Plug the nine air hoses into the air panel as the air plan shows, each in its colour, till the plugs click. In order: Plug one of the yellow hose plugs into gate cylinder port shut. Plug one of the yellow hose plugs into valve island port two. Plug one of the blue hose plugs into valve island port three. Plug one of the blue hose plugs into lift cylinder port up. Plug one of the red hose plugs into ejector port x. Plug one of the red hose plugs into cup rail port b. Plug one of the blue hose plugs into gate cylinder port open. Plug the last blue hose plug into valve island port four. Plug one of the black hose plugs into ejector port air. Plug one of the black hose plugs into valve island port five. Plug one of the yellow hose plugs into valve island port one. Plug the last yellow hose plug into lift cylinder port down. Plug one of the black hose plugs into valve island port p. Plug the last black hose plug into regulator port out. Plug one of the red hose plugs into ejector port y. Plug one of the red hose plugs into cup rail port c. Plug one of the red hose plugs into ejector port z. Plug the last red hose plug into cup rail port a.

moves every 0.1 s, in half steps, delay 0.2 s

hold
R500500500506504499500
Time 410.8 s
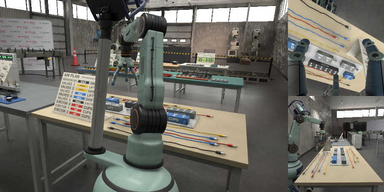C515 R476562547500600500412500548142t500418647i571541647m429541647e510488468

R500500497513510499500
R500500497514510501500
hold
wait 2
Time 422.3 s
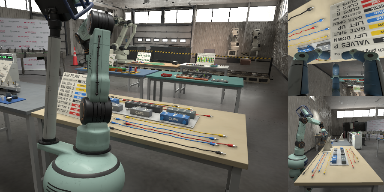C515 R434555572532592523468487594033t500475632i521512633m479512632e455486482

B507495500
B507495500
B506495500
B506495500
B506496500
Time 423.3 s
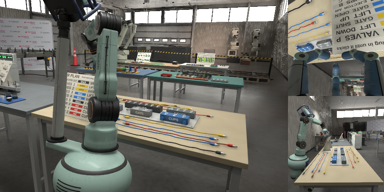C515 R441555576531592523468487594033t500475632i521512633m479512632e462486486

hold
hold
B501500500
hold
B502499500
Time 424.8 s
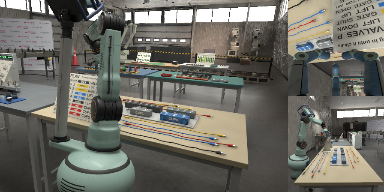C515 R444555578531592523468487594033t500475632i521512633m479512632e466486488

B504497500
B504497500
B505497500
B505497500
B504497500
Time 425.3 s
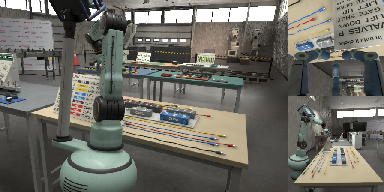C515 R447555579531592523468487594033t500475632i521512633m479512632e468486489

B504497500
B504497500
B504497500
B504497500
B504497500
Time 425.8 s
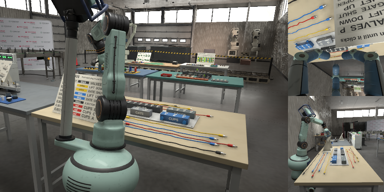C515 R449555581531592523468487594033t500475632i521512633m479512632e470486491

B504497500
B503498500
B503498500
B503498500
B503498500
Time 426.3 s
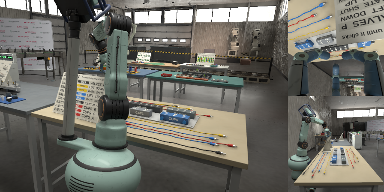C515 R451555582531592523468487594033t500475632i521512633m479512632e473486492

hold
B501499500
B501499500
B501499500
hold
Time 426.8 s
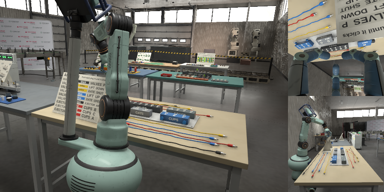C515 R452555583531592523468487594033t500475632i521512633m479512632e474486493

hold
hold
R514520495492526501500
R530540492484552505500
R534548495481564509500
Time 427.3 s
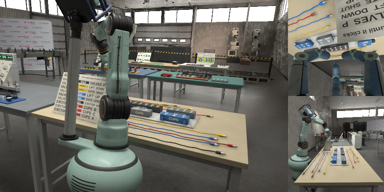C515 R454557582533593518475489596033t500475632i521512633m479512632e473486495

R532544493481566509500
R530540492483566510500
R530538492485568514500
R530538492487568515500
R529534494488566516500
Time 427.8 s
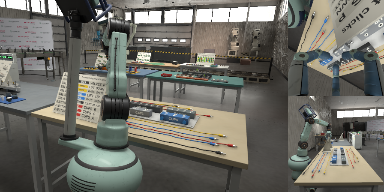C515 R462569579523596484537507593033t500475632i521512633m479512632e471491508

R529534491491566519500
R529534491493566520500
R529534491495566521500
R529534491498566520500
R527534490502566521500
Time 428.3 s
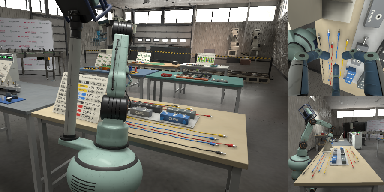C515 R469579577490595471582524552033t500475632i521512633m479512632e477493512

R528534488505568521500
R527536487506566519500
R523538489507566517500
R523542489510568517500
R523544489513566517500
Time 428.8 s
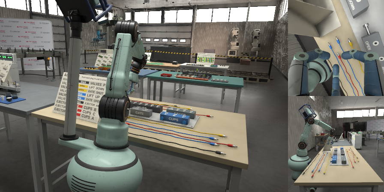C515 R475588574459591491591541496033t500475632i521512633m479512632e482491506

R520550490517566515500
R516556492516564512500
R515572493514554508500
R511584498511540505500
R505586504506520502500
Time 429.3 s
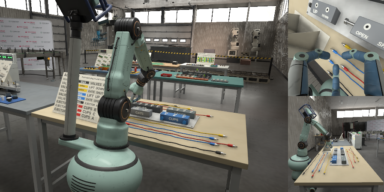C515 R480604573453583530568556453033t500475632i521512633m479512632e484489500

R498580506
R491562509501500498500
R491544509
R495522504
hold
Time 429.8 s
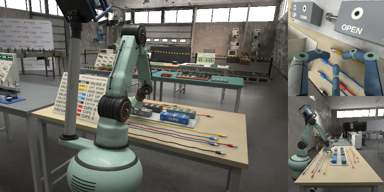C515 R480622575455582536563557448033t500475632i521512633m479512632e490495513

hold
R500500500
hold
R499502502t500502499i497499499m503499499
R495504504500502500500t500508496i490494494m510494494
R493506507t500503499i495498498m504497498
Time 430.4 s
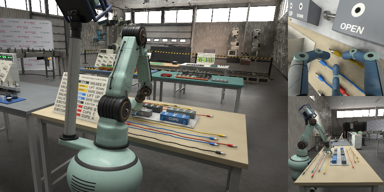C515 R480623575456582536564557448033t500475632i521512633m479512632e490496514

R493506507t500508497i489494494m511494494
R495506506500502500500t500499501i500500501m500500501
R495508506t500504499i494497498m506497498
R494508505500502500500t500496503i507504505m493504505
R493506507500502500500
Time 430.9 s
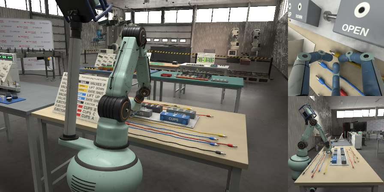C515 R478625577456582537563557447015t500482630i512507628m488507628e490497516

R493506507
R494506505500502500500
R496506502500498500500
R497502498500492500500
R499500494500488500500
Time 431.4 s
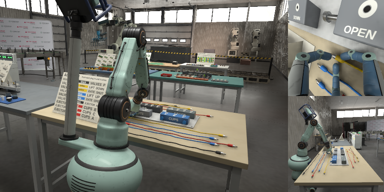C515 R476627578457582537562557446026t500479633i518511633m482511633e490498518

R502500501500504500500
hold
R499500502
hold
hold
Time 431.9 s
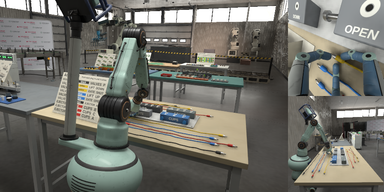C515 R476627578456582537563557447027t500479633i518511633m481511633e490498518

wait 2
R500498500
R501498498500496500500
R501498496500490500500
R499500494500486500500
R497500493500484500500
R497500493500482500500
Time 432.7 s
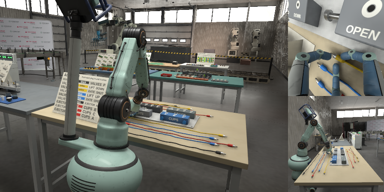C515 R476626577455582535565557450027t500479633i518511633m481511633e490498518

R499500492500482500500
R499502492500484500500
R499502492500484500500
R499502494500486500500
R500504497
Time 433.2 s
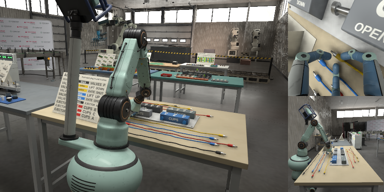C515 R475627575450582527572557461027t500479633i518511633m481511633e491499519

R500508500
R500510500
R499510502
R500510500
R500500500
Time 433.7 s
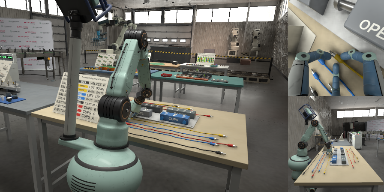C515 R475628575449582525574557464026t500479633i518510633m481510632e492500521

R497498500m500502501
hold
R500500500
hold
hold
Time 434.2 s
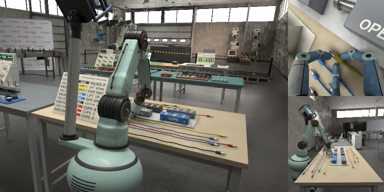C515 R475628575449582525574557464027t500479633i519510633m482511633e492500521

Rt500505500i495498500m504498500
R502500501
R504500505t500505500i495497500m505497500
R504500505t500504500i495497500m505497500
R503500502t500504500i495497500m505497500
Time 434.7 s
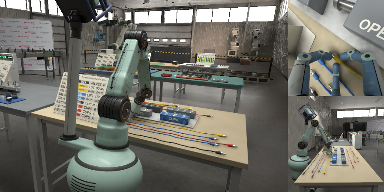C515 R475628575449582525574557464019t500483633i515509633m484509633e492501521

R502500501t500504500i499500500m500500499
Rt500500499i498499498m502499498
Rt500501498i495497496m506498496
Rt500501498i494497496m507497496
R500502500t500502498i494497496
